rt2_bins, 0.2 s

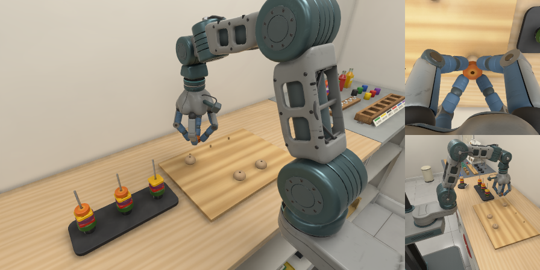R 610 -21 138, 0 0 -100, 72 69 0, 25, tips 0 -22 156, 22 0 156, 0 22 156, -22 0 156. Base. Camera 115 343 516, 67 -53 -52, -62 -78 -1

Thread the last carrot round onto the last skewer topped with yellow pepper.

0 121 164 138 128 128 128 239 128 128 128 128 128 128 128 128 128 128 128 128 128 128 128
